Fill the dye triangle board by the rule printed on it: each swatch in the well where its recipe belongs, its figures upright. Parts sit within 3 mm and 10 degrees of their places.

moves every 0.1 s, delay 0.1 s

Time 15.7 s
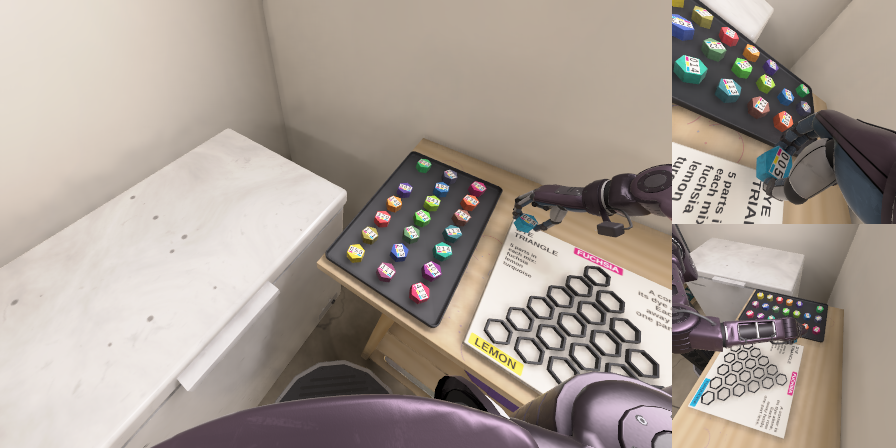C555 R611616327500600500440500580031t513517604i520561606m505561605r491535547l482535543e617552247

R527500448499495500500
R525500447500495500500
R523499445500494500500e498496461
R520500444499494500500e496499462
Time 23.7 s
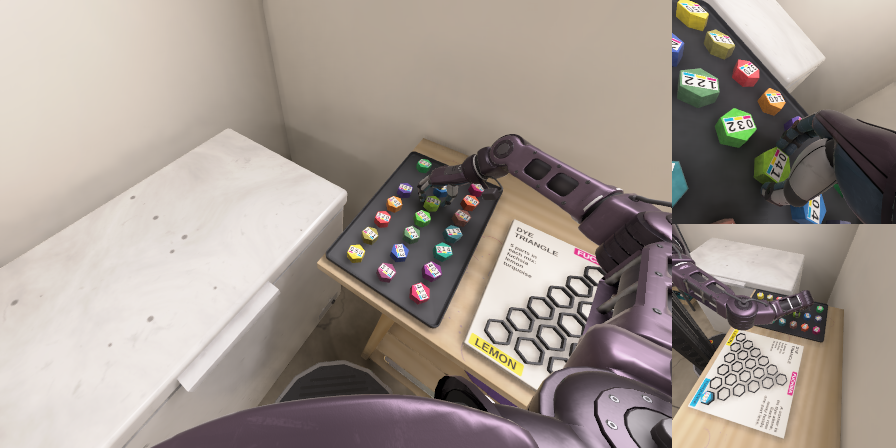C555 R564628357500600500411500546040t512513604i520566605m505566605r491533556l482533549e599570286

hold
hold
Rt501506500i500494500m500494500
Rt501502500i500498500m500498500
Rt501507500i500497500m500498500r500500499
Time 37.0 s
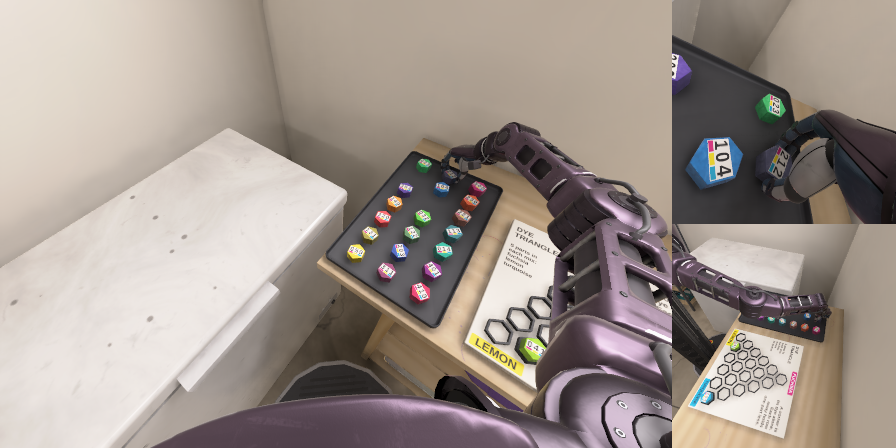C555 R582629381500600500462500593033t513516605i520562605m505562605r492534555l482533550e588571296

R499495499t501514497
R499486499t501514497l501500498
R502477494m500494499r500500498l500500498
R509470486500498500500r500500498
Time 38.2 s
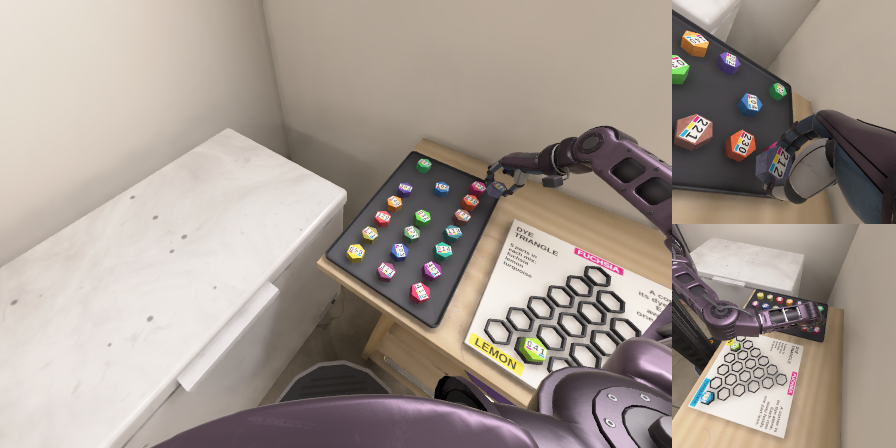C555 R603616352500600500448500585031t513517604i520561605m505561605r492534548l482535544e611561267

R527500447500492500500
R525500446499492500500r500501499l500500499
R522499446499492500500
R519500445500492500500
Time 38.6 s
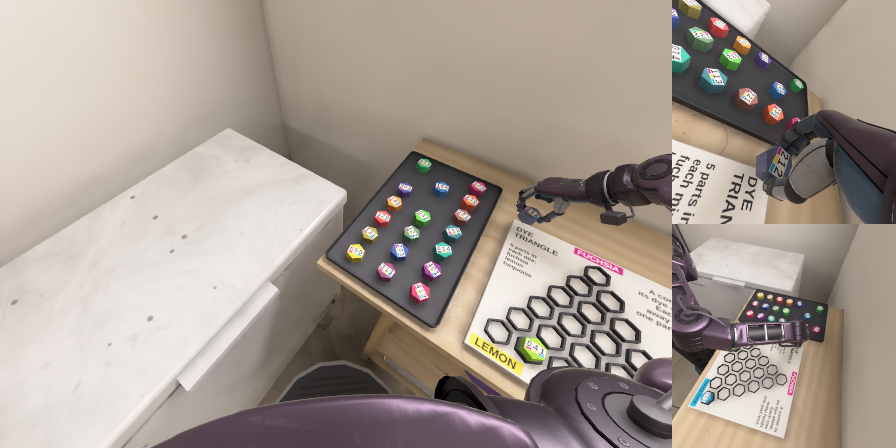C555 R614616332500600500439500579031t513517604i520561605m505561605r491535548l482535543e616553251

R517500444500492501500e504479465
R515500444499492501500e500480466
R513500443499492500500e499483467
R511500442499492500500e497482468
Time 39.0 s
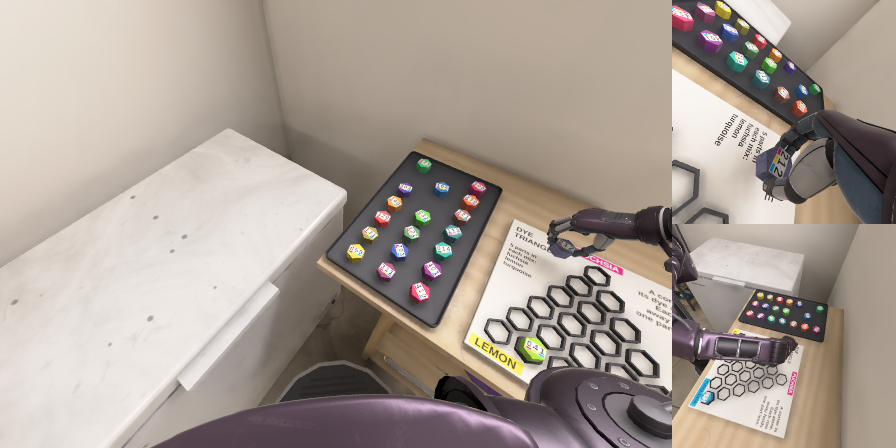C555 R621616310500600500431500573031t513517604i520561605m505561605r491535547l482535543e617544237

R510500442500492500500
R508500442500492500500e495491467
R506502443499492500500e494500464
R505506447499493500500e494505468
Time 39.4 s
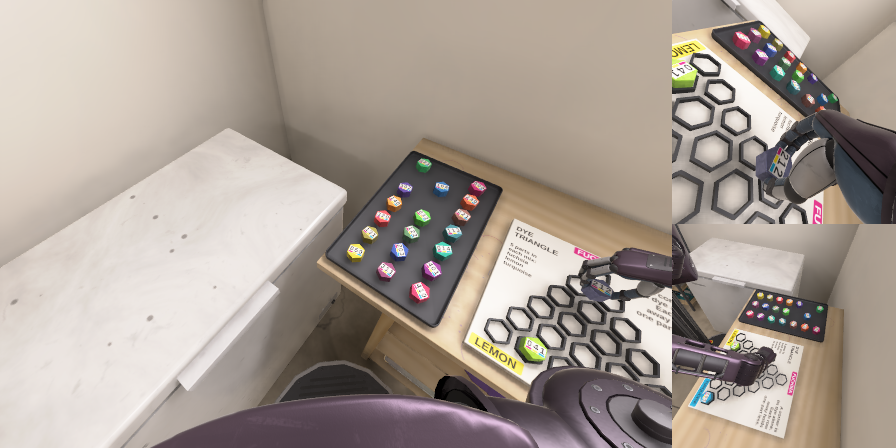C555 R625616287500600501424500565031t513517604i520561605m505561605r491535547l482535543e614540223

R503511457499494500500
R502515472
R500514487e500508496
Re501508499
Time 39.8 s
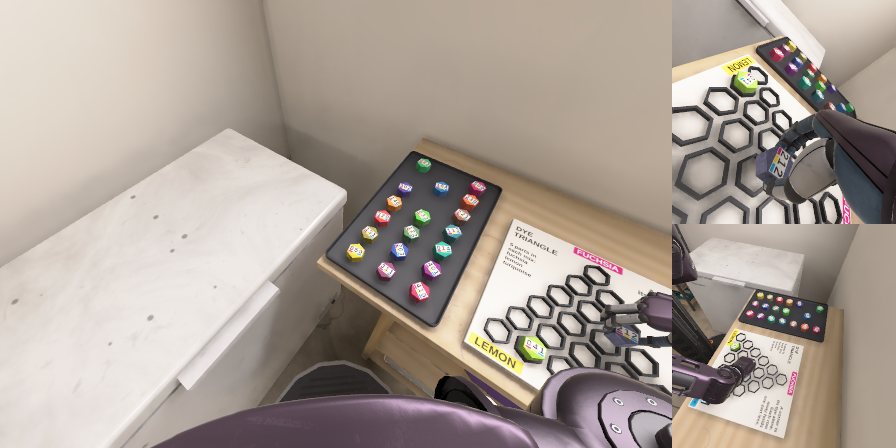C555 R626619273500600500420500560031t513517604i520561605m505561605r491535547l482535543e613541217

R499502500500499500500
hold
hold
hold
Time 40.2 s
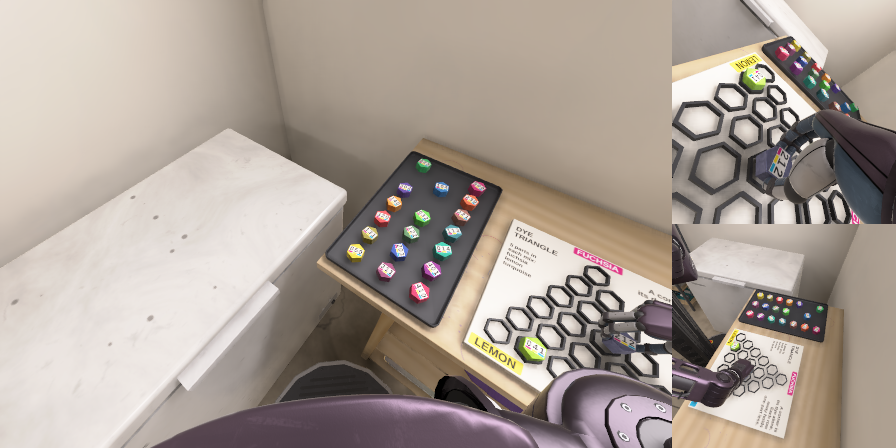C555 R626622272500600500419500559031t513517604i520561605m505561605r491535547l482535543e613543216

hold
R499500502
hold
R499500502
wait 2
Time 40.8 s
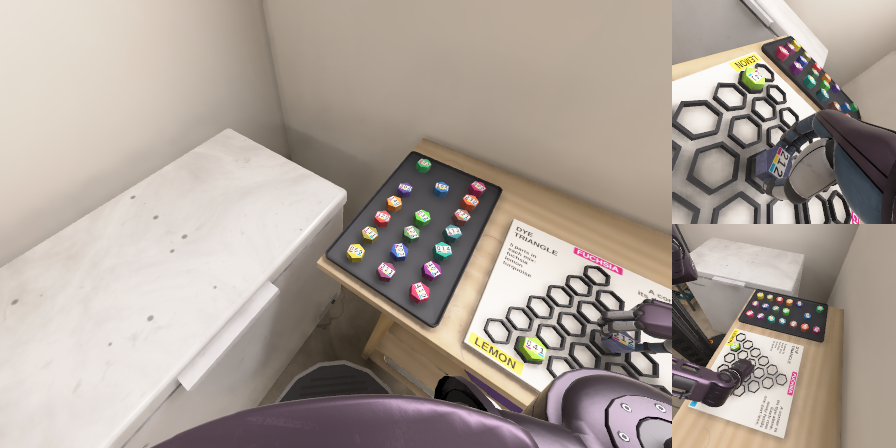C555 R626622272500600500419500559031t513517604i520561605m505561605r491535547l482535543e613543216

hold
R499503501
R499506501
R499507501
R499507501
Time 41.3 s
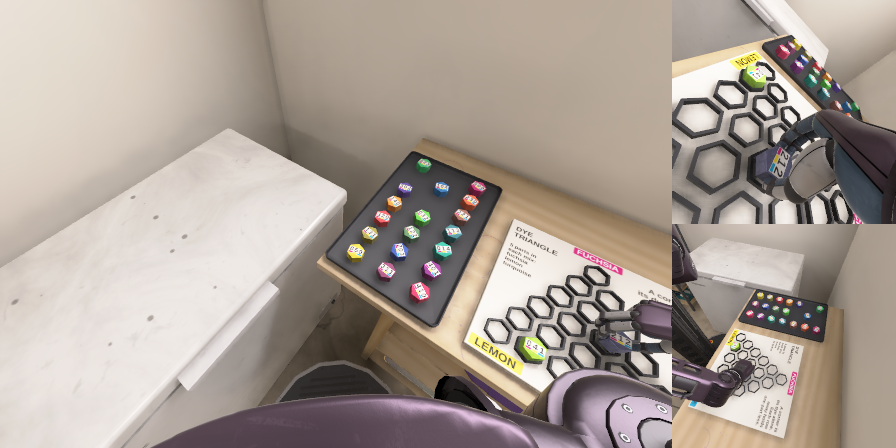C555 R626624272500600500419500559031t513517604i520561605m505561605r491535547l482535543e613544217

R498507501
R498507501
hold
hold
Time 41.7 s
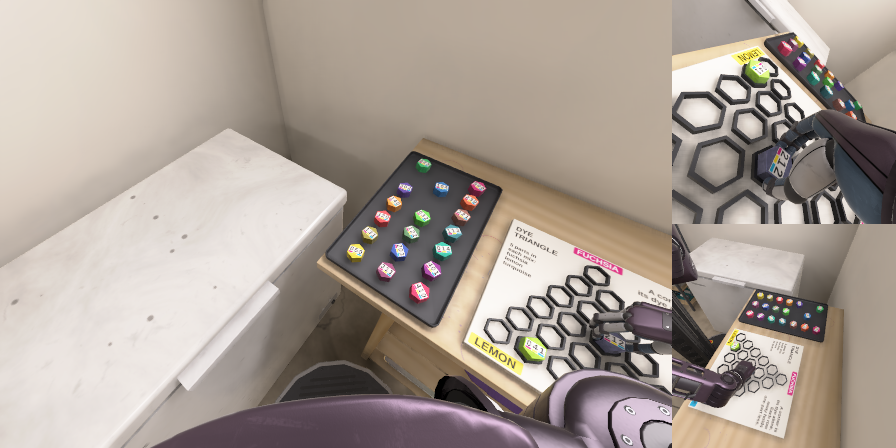C555 R626626272500600500419500559031t513517604i520561605m505561605r491535547l482535543e614545218

hold
Rt501507499i500496500m500497499
Rt500499500i500499500m500499500
Rt500498500i500502500m500502500
Rt500496500i500504500m500504500
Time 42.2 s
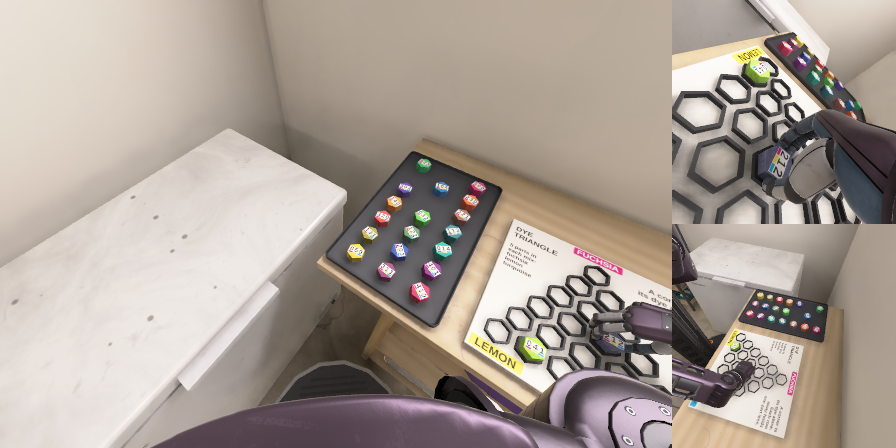C555 R626626272500600500419500559033t513515605i520561605m505561605r491535547l482535543e614545218

Rt500498500
hold
Rm500502500r500500501l500500501
Ri500501500r500499503l500499503
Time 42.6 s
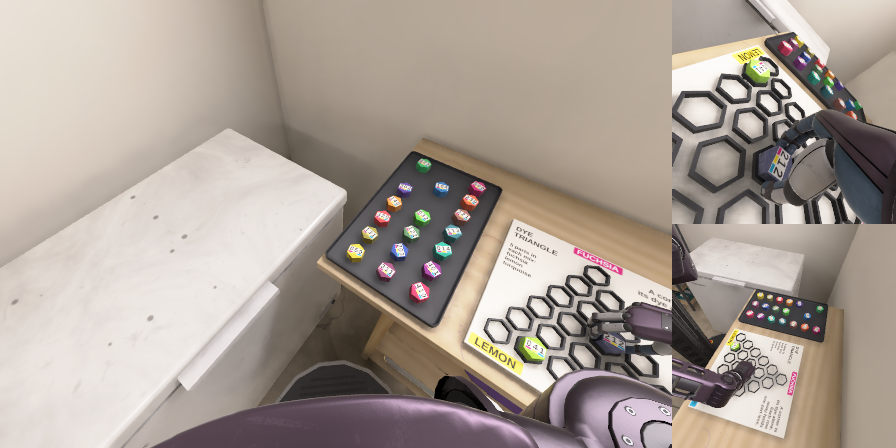C555 R626627272500600500419500559039t513513605i520565606m505565605r492535547l482535543e614545218

R499495501l501498504
R499486500r500499506l501499504
R501478507500503500500l500500503
R505472518500507500500l500500502
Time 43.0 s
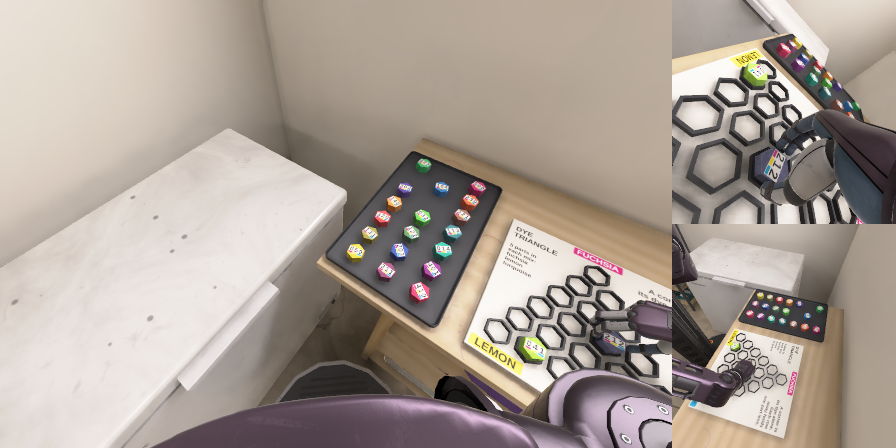C555 R627622273500600500420500560040t513513605i520565605m505566605r492534553l482533548e613543217

R510476534500512500500r500500502
R514484547500516500500l500500501
R514493555500519500500l500500501
R514497558500520500500
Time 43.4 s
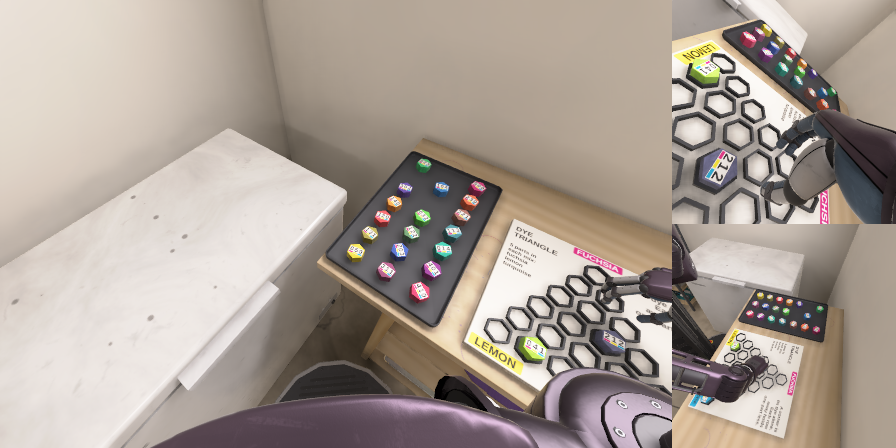C555 R632615289500600500433500574040t513513605i520565605m505566605r492534555l482533549e615543224

R511499559500521500500
R508500560500521499500
R503500560500521499500
R498500559501520499500
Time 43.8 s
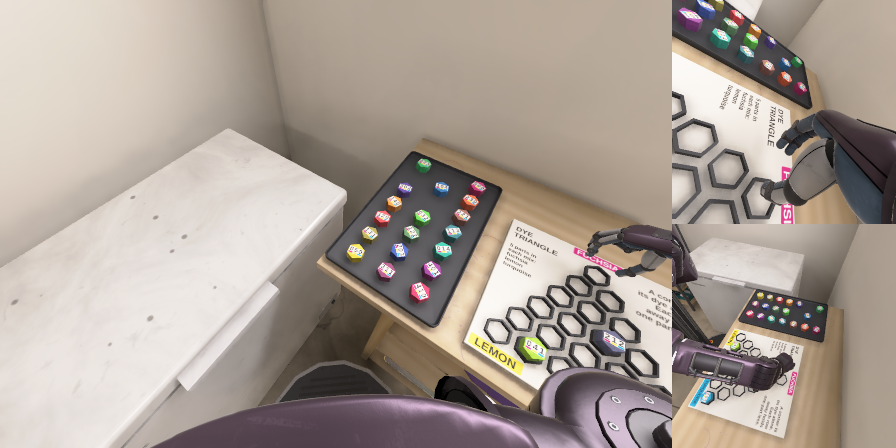C555 R635615312499600499457500590040t513513605i520565605m505566605r492534555l482533549e617548239

R492499558501520499500
R485499558501520499500
R478499556500521499500
R472500553500521499500
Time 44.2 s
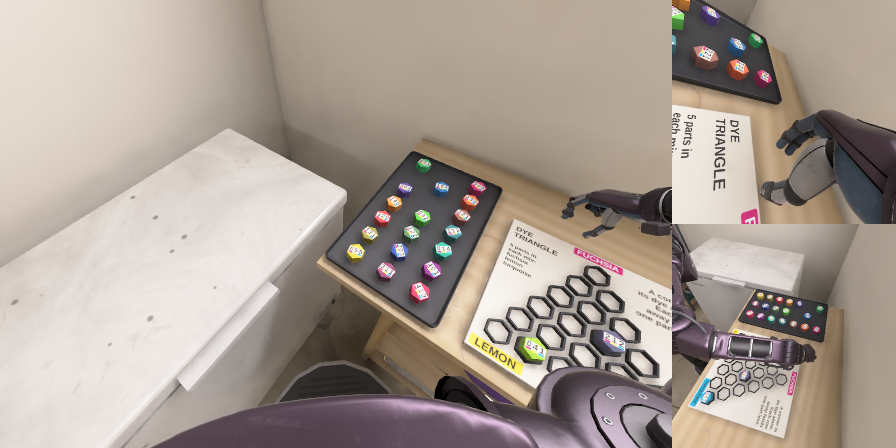C555 R631615334499600499483501598040t513513605i520565605m505566605r492534555l482533549e616553252

R467500550501520499500
R462499548501520499500
R458499545501520499500
R456500542501520499500
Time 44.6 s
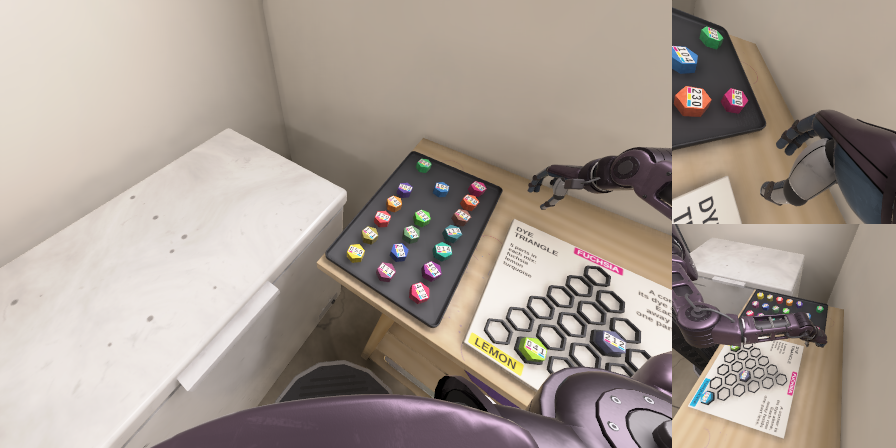C555 R617615353499600499510501599040t513513605i520565605m505566605r492534555l482533549e612558265

R456503539501520499500
R457507536501519500500
R465510528501516500500
R475514519500511500500
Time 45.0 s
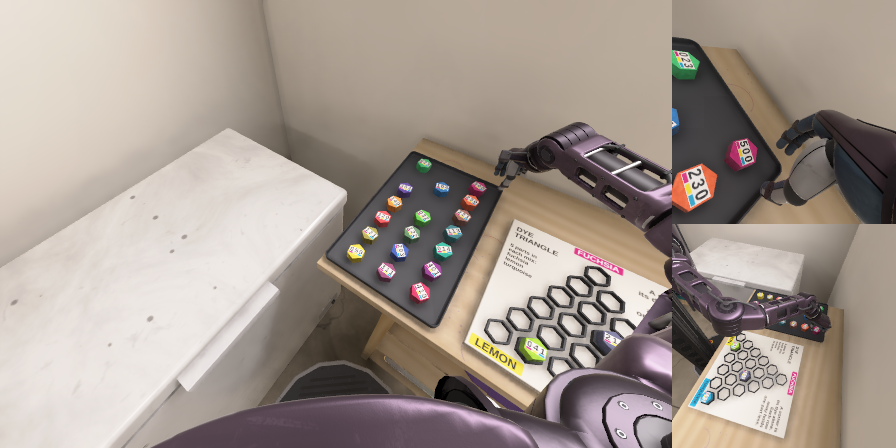C555 R602618367499600500534500594040t513513605i520565605m505566605r492534555l482533549e605563279

R487512509500506499500e490504514
R495507503
hold
hold
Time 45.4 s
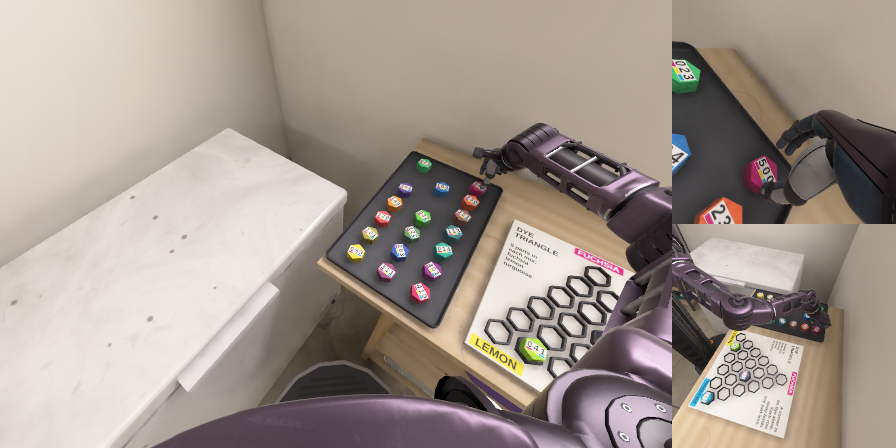C555 R598621370500600500539500592040t513513605i520565605m505566605r492534555l482533549e602564283

hold
hold
hold
R499499497
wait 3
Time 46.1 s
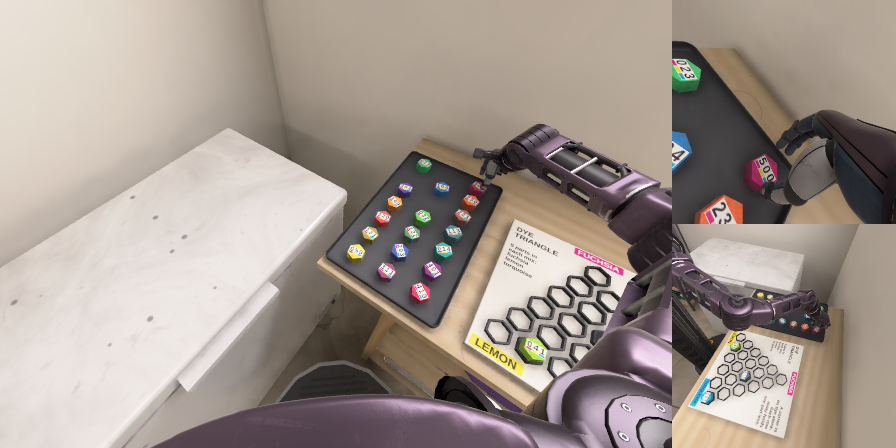C555 R598621369500600500539500592040t513513605i520565605m505566605r492534555l482533549e603564282

R499504500
R499510500
R499515499
R499515499
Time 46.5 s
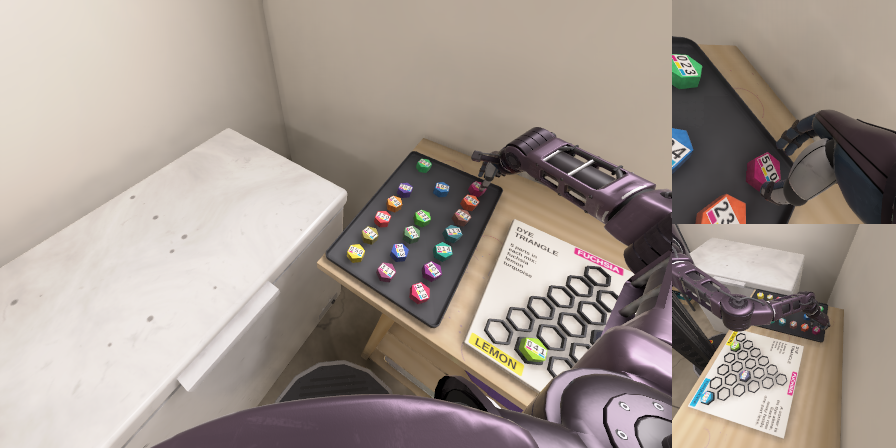C555 R598625370500600500539500592040t513513605i520565605m505566605r492534555l482533549e602566283

R499512499
R499508500
R499505499500501500500
hold
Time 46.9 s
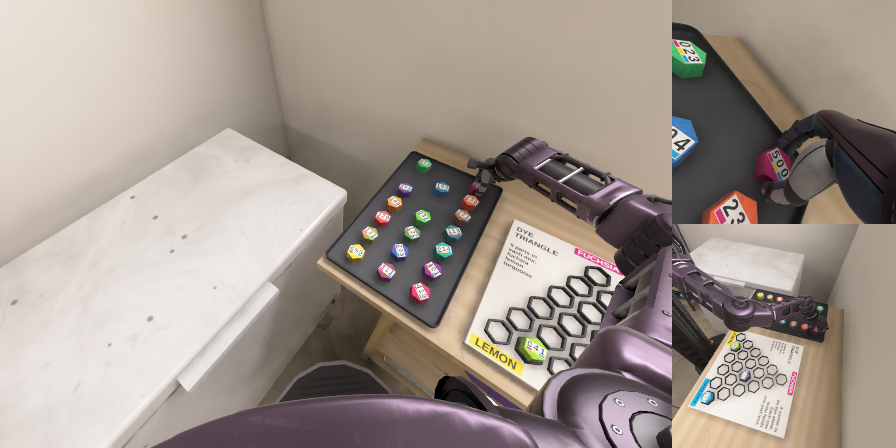C555 R598629370500600500540500592040t513513605i520565605m505566605r492534555l482533549e601568283

R499499499
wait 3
Rt500506500i500494500m500495501
Rt500502500i500498500m500498501
Rt500507499i500497499m500498499r500500499
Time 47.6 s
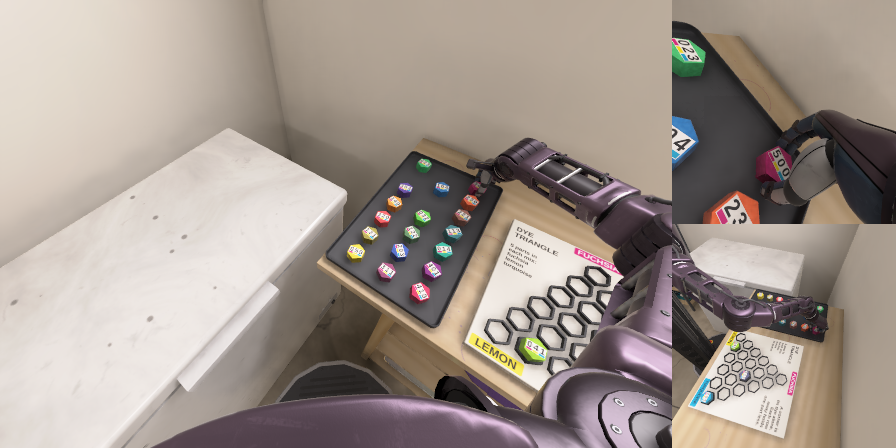C555 R598629370500600500540500592036t513515605i520563606m505564605r492534555l482533549e601568283

Rt501512498i500495499m500496498r500500498l501500498
R499498499t501514497i499493499m500494498
R499490499r500500498
R501481499i499492499m500493499r500500498l500500498
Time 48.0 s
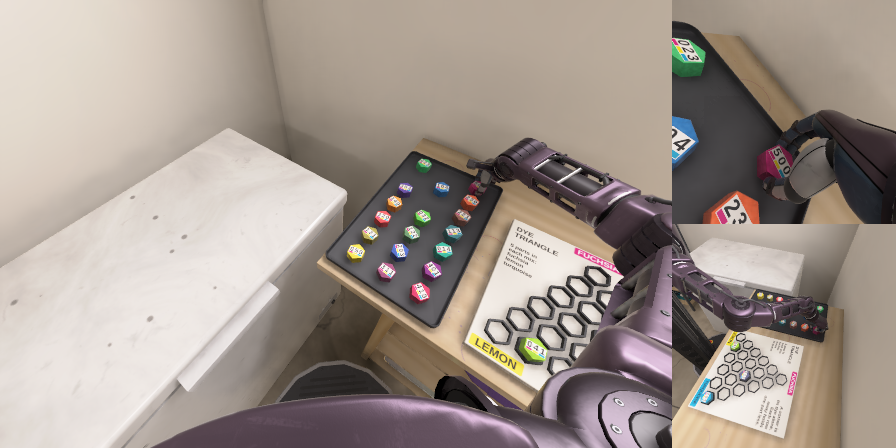C555 R598628369500600500540500592031t513518604i520562605m505563604r492534553l482533548e601567283

R511472495500498500500r500500498
R524470491500497500500r500500498l500500498
R539476485500496500500
R548486481500495500500t501513498m499495499r500500498l501501498
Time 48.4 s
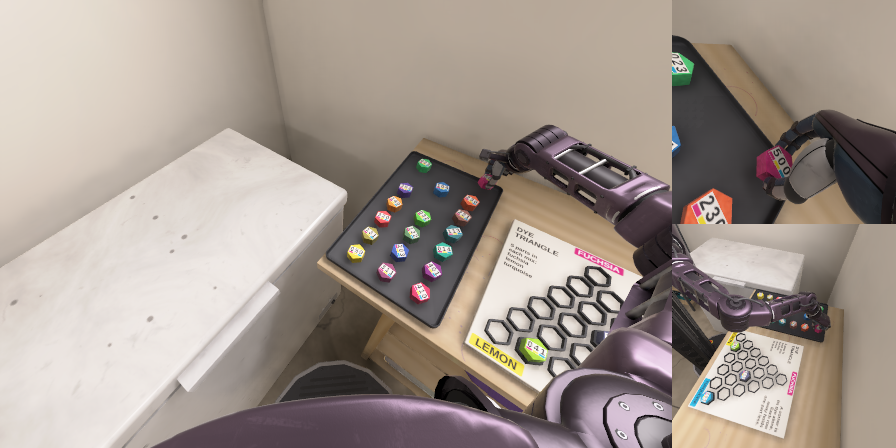C555 R603619368500600500538500592031t513518604i520561605m506562605r492534551l482533546e604564280

R552493477500494500500
R552497474500494500500
R549499468500495500500r500501498l500500499
R545499462501495500500
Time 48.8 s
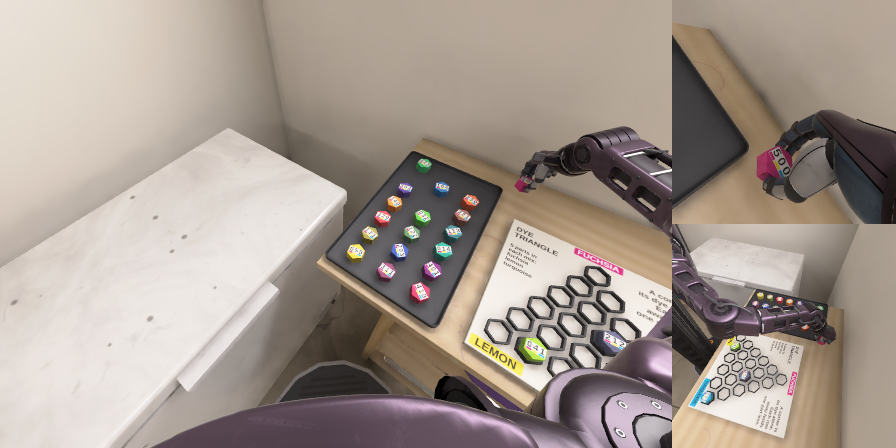C555 R625616358500600500530501595031t513518605i520562605m505562605r492534549l483534544e610560269

R538499455501494500500
R530499450500494500500
R522498445500494499500
R514498443500494500500
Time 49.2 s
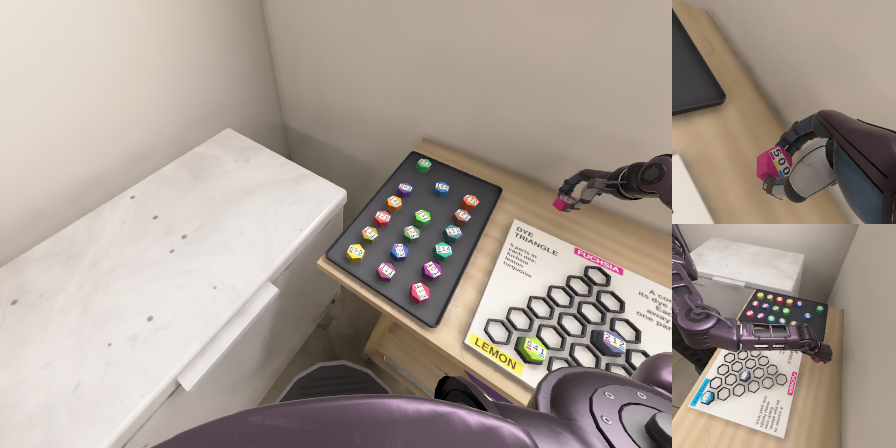C555 R640616341500600500523500597031t513518605i520562605m505562605r492534548l482534543e615555254

R507500441499494500500
R502502441499495500500e502477455
R498505444499495500500e499483457
R496508449500495501500
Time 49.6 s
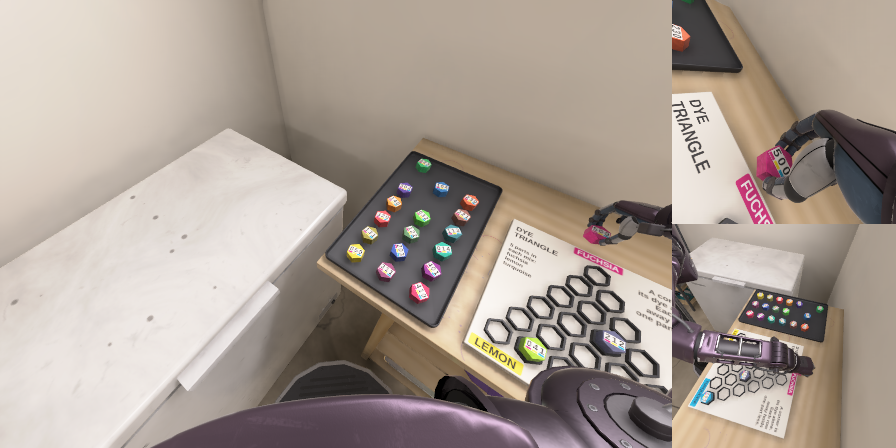C555 R643616318501600500516499599031t513518605i520562605m505562605r492534548l482534543e617545236

R496513464t500512497r500501499l500501499
R497516479499498501500
R498512493
hold
